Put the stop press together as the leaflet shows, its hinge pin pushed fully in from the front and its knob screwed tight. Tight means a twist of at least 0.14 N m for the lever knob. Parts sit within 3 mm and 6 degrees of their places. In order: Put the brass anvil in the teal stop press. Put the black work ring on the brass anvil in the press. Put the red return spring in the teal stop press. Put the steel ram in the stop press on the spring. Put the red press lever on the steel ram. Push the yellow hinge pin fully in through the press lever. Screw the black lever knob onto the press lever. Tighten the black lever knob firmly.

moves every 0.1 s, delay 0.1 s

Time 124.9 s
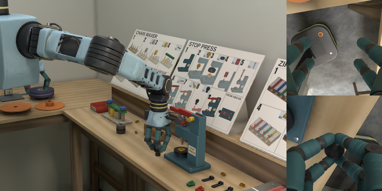C516 R515640587500600500448500414000t519494629i519507629m481507630r481495630e476552530 L382624713500600501592500539063t519539631i519461631m481461631r481540631e306558717

R497461515500442500500
R498458516500438500500
R498457516500437500500
R498457516500436500500
R498457516500436500500
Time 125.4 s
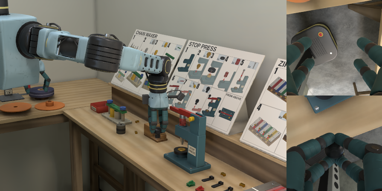C516 R515624593500600500524500403000t519494629i519507629m481507630r481495630e476551529 L381624713500600501592500539063t519539631i519461631m481461631r481540631e306558717

R500458517500436500500
R503460518499435501500
R509465520499435501500
R515468523500435500500
R521472525500436500500
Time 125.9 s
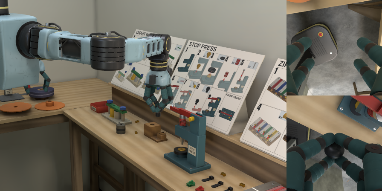C516 R516608600500600500592500460000t519494629i519507629m481507630r481495630e479550533 L381624713500600501592500539063t519539631i519461631m481461631r481540631e306558717

R524475526500436500500e521498530 Le500500501
R525480525500439500500e519497531
R524484523500445500500e516496529
R519493518500456499500e513498524
R513501512500469499500e509500517
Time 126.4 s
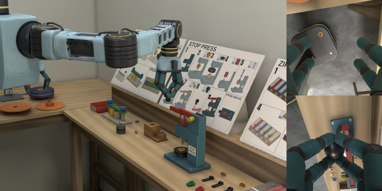C516 R525598610499600500590501544000t519494629i519507629m481507630r481495630e487550544 L382624713500600501592500539063t519539631i519461631m481461631r481540631e306558717

R507506506500482499500e504500509
R502508502
hold
R499503500
hold
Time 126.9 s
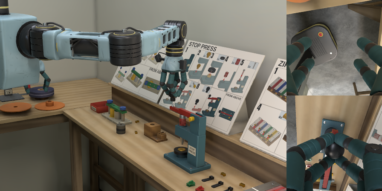C516 R529600614500600499573501568000t519494629i519507629m481507630r481495630e489550549 L381624713500600501592500539063t519539631i519461631m481461631r481540631e306558717

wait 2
R499500499
R499501499
R498503499501500500500
R498505499
R498506499
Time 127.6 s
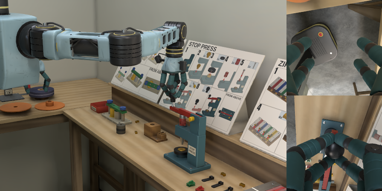C516 R529601614500600500574500568000t519494629i519507629m481507630r481495630e489550548 L381624713500600501592500539063t519539631i519461631m481461631r481540631e306558717

R499507499
R499506499
R499505500
hold
hold
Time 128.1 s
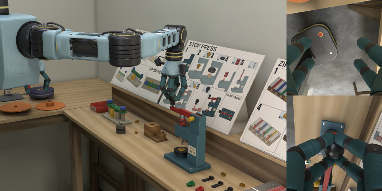C516 R529603613500600500574500568000t519494629i519507629m481507630r481495630e489550548 L381624713500600501592500539063t519539631i519461631m481461631r481540631e306558717

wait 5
R498498500
hold
hold
hold
R499499499500522500500
R499499499500545500500
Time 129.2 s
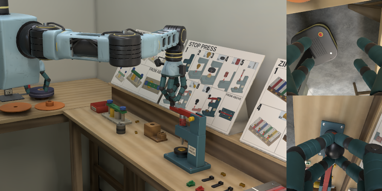C516 R529604614500600500574500567000t519494629i519507629m481507630r481495630e489550548 L382624713500600501592500539063t519539631i519461631m481461631r481540631e306558717

R499499499500563500500
R499499499500569500500
R499499499500571500500
R499499499500572500500
R499499500500572500500
